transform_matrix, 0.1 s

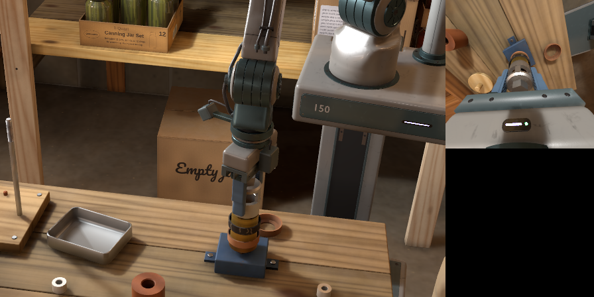R 557 -144 138, 0 1 -100, -97 25 0, 46. Base. Camera 1580 40 879, -83 -19 -52, -25 97 5
matrix: -0.252 -0.968 0.003 0.557 -0.968 0.252 0.007 -0.144 -0.008 -0.001 -1.000 0.138; gripper: 0.046
base: 0.000 0.000 0.000

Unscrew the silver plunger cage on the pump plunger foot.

matrix: 0.215 -0.977 0.009 0.555 -0.977 -0.215 -0.001 -0.146 0.003 -0.009 -1.000 0.140; gripper: 0.036
base: 0.000 0.000 -0.001
